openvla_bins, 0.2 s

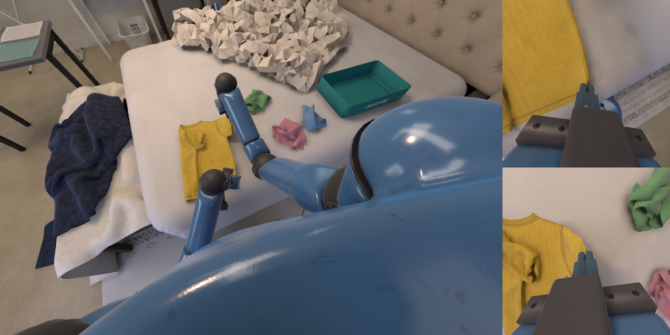R -109 -255 803, -9 15 98, 89 -42 15, 3. L -77 52 710, 14 5 99, 97 17 -15, 2. Base. Camera 691, 0 -47 -88

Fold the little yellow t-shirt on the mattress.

115 126 116 131 130 130 12 124 128 123 128 132 123 6 128 128 128
